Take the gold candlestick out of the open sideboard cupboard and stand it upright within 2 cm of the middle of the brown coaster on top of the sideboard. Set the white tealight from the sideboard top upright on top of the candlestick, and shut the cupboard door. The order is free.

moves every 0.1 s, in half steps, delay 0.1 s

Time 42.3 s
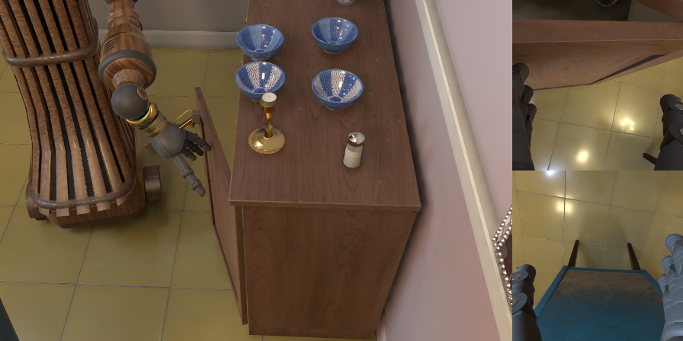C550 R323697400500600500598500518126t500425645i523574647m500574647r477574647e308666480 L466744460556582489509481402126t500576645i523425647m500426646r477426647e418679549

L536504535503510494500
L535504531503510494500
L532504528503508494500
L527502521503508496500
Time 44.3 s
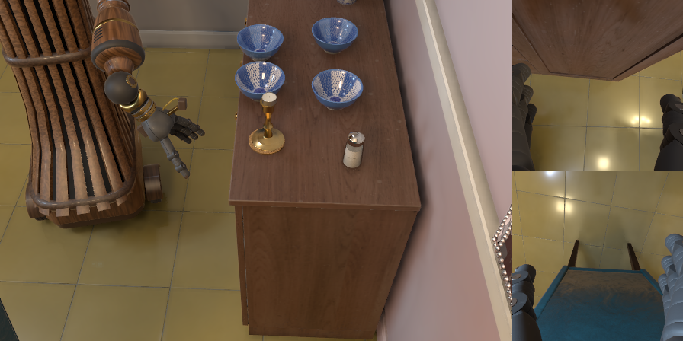C550 R322697400500600500598500518126t500425645i523574647m500574647r477574647e308666480 L455755483560579485495485401126t500576645i523427647m500426646r477426647e406675569

hold
L500500500
hold
hold
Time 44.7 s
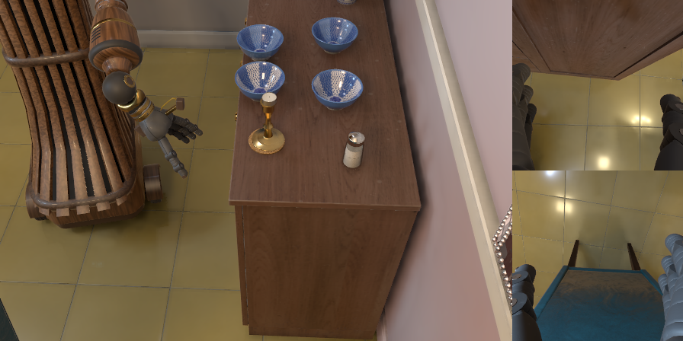C550 R323697400500600500598500518126t500425645i523574647m500574647r477574647e308666480 L454756483560579485495485401126t500576645i523427647m500426646r477426647e406675569

hold
hold
hold
hold
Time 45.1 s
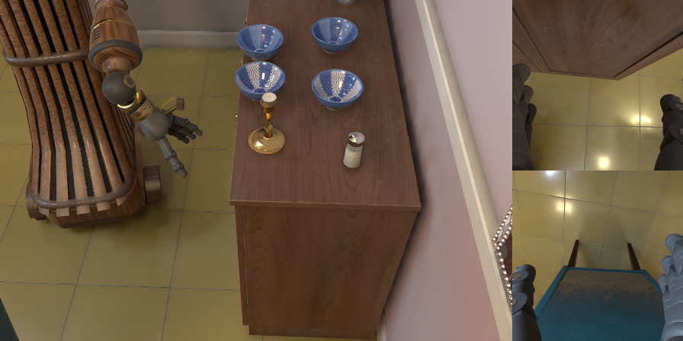C550 R323697400500600500598500518126t500425645i523574647m500574647r477574647e308666480 L454756483560579485495485401126t500576645i523427647m500426646r477426647e406675569

hold
hold
hold
hold
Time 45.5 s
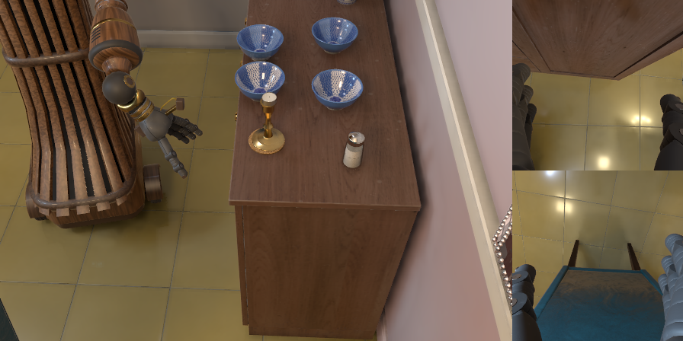C550 R323697400500600500598500518126t500425645i523574647m500574647r477574647e308666480 L454756483560579485495485401126t500576645i523427647m500426646r477426647e406675569

done
